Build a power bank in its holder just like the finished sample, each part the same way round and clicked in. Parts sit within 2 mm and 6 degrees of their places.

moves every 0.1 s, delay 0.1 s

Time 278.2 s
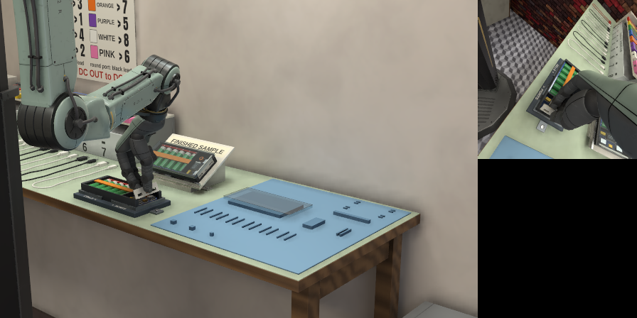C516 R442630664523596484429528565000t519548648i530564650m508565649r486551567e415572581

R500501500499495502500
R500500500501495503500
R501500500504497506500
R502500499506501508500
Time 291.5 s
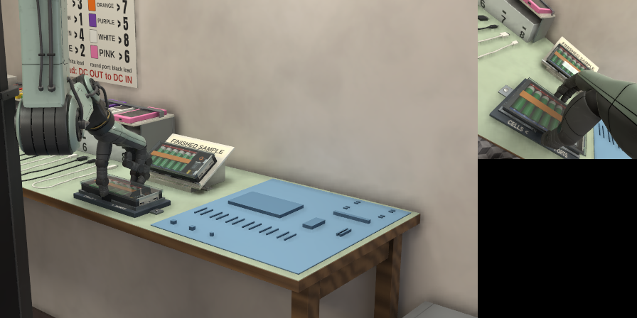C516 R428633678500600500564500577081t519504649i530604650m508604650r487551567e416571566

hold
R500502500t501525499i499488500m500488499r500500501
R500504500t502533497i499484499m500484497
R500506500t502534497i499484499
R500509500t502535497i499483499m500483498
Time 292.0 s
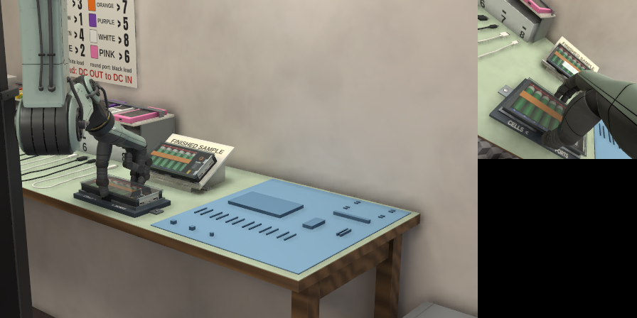C516 R428633678500600500564500576080t519505649i530603650m508604650r486551568e416571566

R500512499m500484498r500500499
R500513499
R500513499
hold
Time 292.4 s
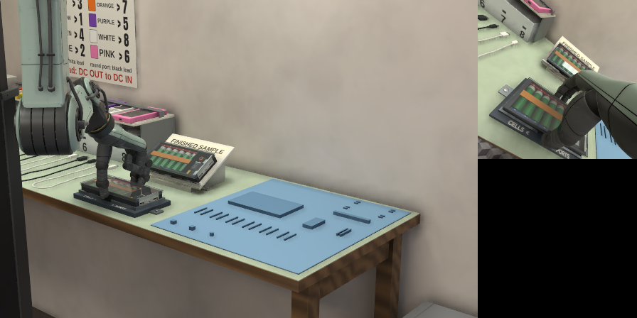C516 R428634678500600501564499576079t519504649i530602650m508603649r486551567e416571566

hold
hold
R500502499
R500500500
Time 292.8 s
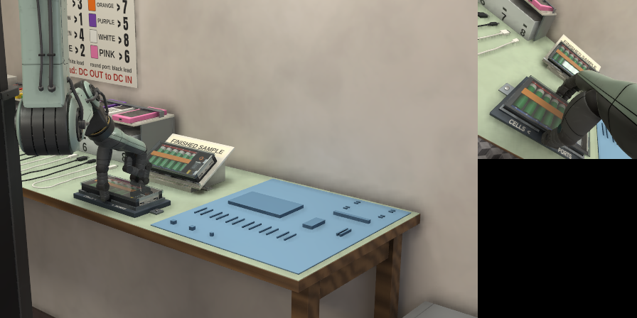C516 R428636678500600501564499577076t519506649i530602650m509601649r486551567e416571566

hold
R500500500500500500500
hold
hold
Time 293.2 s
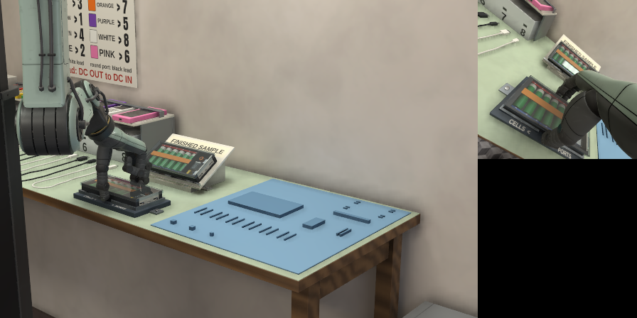C516 R427635678500600500564500576077t519506649i530602650m509602649r486551567e416571566

Rt501517500i500492500m499492499
Rt500501500i500500501m500499500
Rt500499500i500501500m500501500
hold
Rt500500501i500500499m500501500
Rt500500501i500501500
Rt500496500i500505500m500505500r500500501
Rt500493499i500511500m500511500r500498506
Rt500493499r500497508
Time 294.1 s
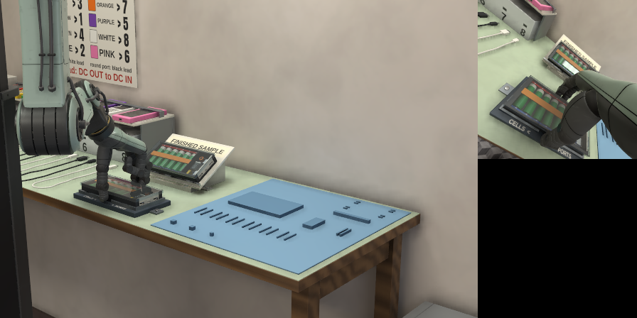C516 R428636678500600500564500576084t519502649i530606650m509605650r486551567e416571566

Rt500497500i500505500r500497508
Rt500501500r500499506
Rr500500504
R500496500
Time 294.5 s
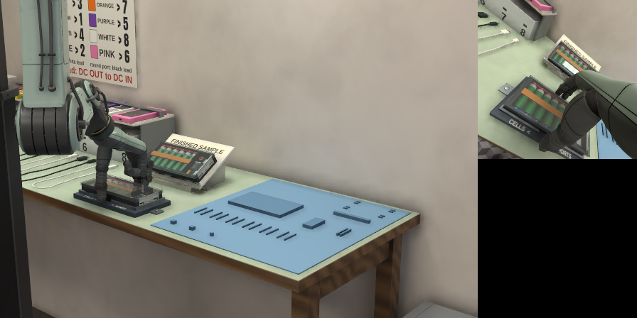C516 R428636678500600500564500576099t519496649i530615650m509615650r487548577e416571566

R500490500
R501482499m499500500r500500501
R504475497
R509468493
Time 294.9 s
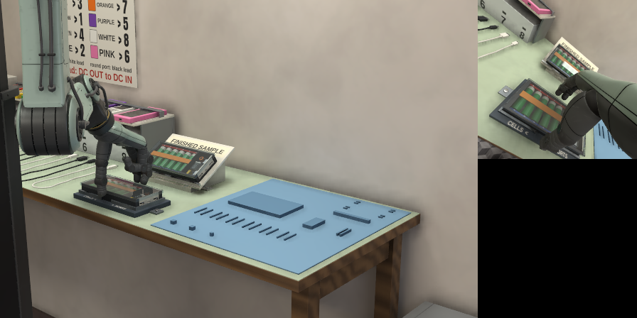C516 R428631678500600500564500577098t519498648i530615650m509615650r487548579e416571566

R515463487
R517463485
R515469487
R511477491
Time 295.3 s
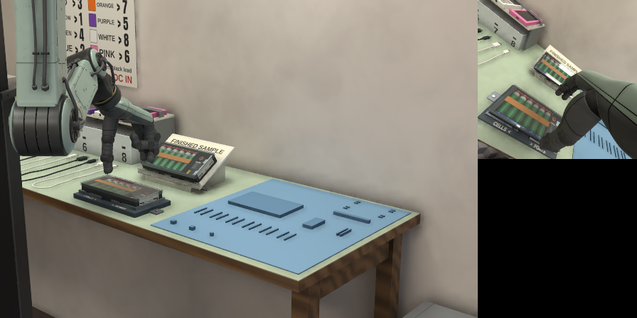C516 R433616673500600501564500577098t519498648i530615650m508615650r487548580e415570562

R508484495
R505491497
hold
hold
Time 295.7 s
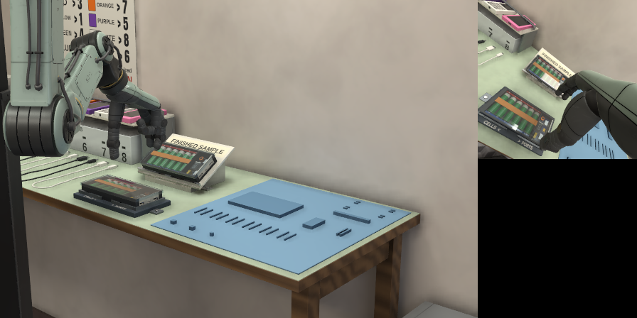C516 R437608670500600500564500577098t519498648i530615650m508615650r487548580e413570560

R500500500
hold
hold
hold
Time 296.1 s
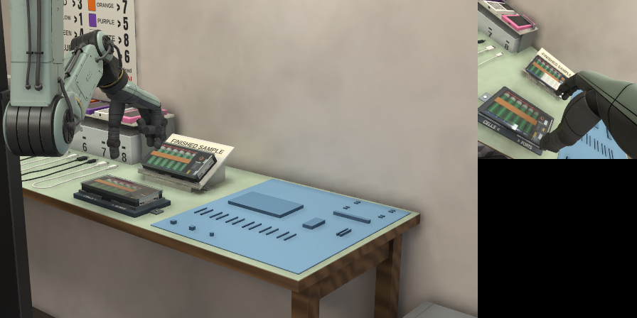C516 R437608670500600500564500577098t519498648i530615650m508615650r487548580e414570560

hold
hold
hold
hold
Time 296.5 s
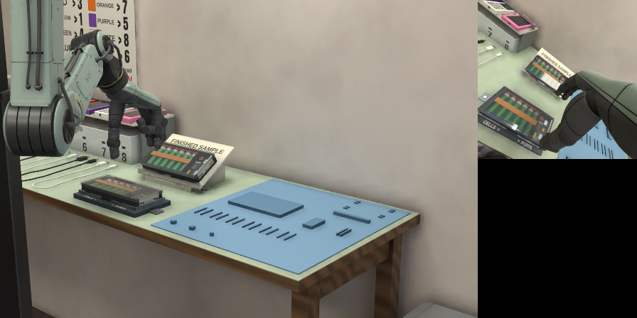C516 R437608670500600500564500577098t519498648i530615650m508615650r487548580e414570560

done
